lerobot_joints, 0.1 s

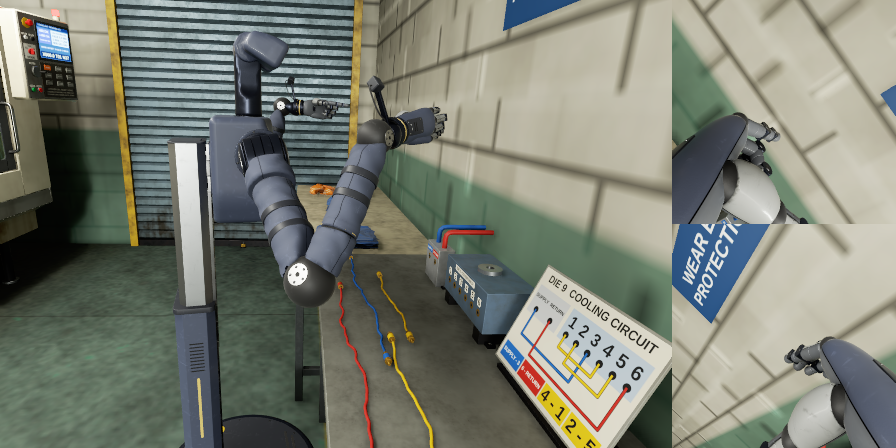R joints 11 52 29 138 82 -47 84, 427 -232 1450, 31 95 1, 93 -30 22, 96, tips 15 -12 123, 21 106 124, 4 106 125, -13 107 122, -28 104 102. L joints 11 55 57 119 92 -75 85, 408 424 1482, 55 -84 2, -84 -55 4, 72, tips 15 12 123, 16 -105 124, 7 -44 74, -10 -40 66, -21 -39 60. Torso joints 847. Base. Camera -15 -1165 1459, 26 93 -27, 97 -26 3
{"right_j1.pos": 11.1, "right_j2.pos": 52.0, "right_j3.pos": 29.1, "right_j4.pos": 137.9, "right_j5.pos": 82.4, "right_j6.pos": -46.5, "right_j7.pos": 84.3, "right_grip.pos": 100, "right_thumb_x.pos": 15.0, "right_thumb_y.pos": -12.0, "right_thumb_z.pos": 123.1, "right_index_x.pos": 21.1, "right_index_y.pos": 105.6, "right_index_z.pos": 124.2, "right_middle_x.pos": 3.9, "right_middle_y.pos": 105.6, "right_middle_z.pos": 125.3, "right_ring_x.pos": -12.5, "right_ring_y.pos": 106.5, "right_ring_z.pos": 121.7, "right_little_x.pos": -28.1, "right_little_y.pos": 104.3, "right_little_z.pos": 102.2, "left_j1.pos": 11.2, "left_j2.pos": 54.6, "left_j3.pos": 56.8, "left_j4.pos": 119.5, "left_j5.pos": 92.3, "left_j6.pos": -74.7, "left_j7.pos": 85.0, "left_grip.pos": 75, "left_thumb_x.pos": 15.1, "left_thumb_y.pos": 12.3, "left_thumb_z.pos": 123.0, "left_index_x.pos": 15.6, "left_index_y.pos": -105.5, "left_index_z.pos": 123.8, "left_middle_x.pos": 6.5, "left_middle_y.pos": -43.8, "left_middle_z.pos": 74.4, "left_ring_x.pos": -10.2, "left_ring_y.pos": -40.3, "left_ring_z.pos": 66.5, "left_little_x.pos": -21.3, "left_little_y.pos": -38.6, "left_little_z.pos": 60.4, "t1.pos": 846.6, "forward.pos": 0.0, "left.pos": 0.0, "turn_left.pos": 0.0}

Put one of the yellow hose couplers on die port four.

{"right_j1.pos": 11.1, "right_j2.pos": 52.0, "right_j3.pos": 29.1, "right_j4.pos": 137.9, "right_j5.pos": 82.5, "right_j6.pos": -46.5, "right_j7.pos": 84.3, "right_grip.pos": 83, "right_thumb_x.pos": 14.9, "right_thumb_y.pos": -12.0, "right_thumb_z.pos": 123.1, "right_index_x.pos": 16.4, "right_index_y.pos": 105.6, "right_index_z.pos": 124.2, "right_middle_x.pos": 4.4, "right_middle_y.pos": 53.5, "right_middle_z.pos": 100.4, "right_ring_x.pos": -11.5, "right_ring_y.pos": 55.4, "right_ring_z.pos": 105.2, "right_little_x.pos": -24.6, "right_little_y.pos": 68.2, "right_little_z.pos": 104.8, "left_j1.pos": 11.2, "left_j2.pos": 54.6, "left_j3.pos": 56.8, "left_j4.pos": 119.5, "left_j5.pos": 92.3, "left_j6.pos": -74.7, "left_j7.pos": 85.0, "left_grip.pos": 75, "left_thumb_x.pos": 15.0, "left_thumb_y.pos": 12.0, "left_thumb_z.pos": 123.1, "left_index_x.pos": 15.5, "left_index_y.pos": -105.6, "left_index_z.pos": 124.0, "left_middle_x.pos": 6.2, "left_middle_y.pos": -43.8, "left_middle_z.pos": 75.0, "left_ring_x.pos": -10.2, "left_ring_y.pos": -40.1, "left_ring_z.pos": 66.2, "left_little_x.pos": -21.0, "left_little_y.pos": -38.5, "left_little_z.pos": 60.3, "t1.pos": 846.6, "forward.pos": 0.0, "left.pos": 0.0, "turn_left.pos": 0.0}
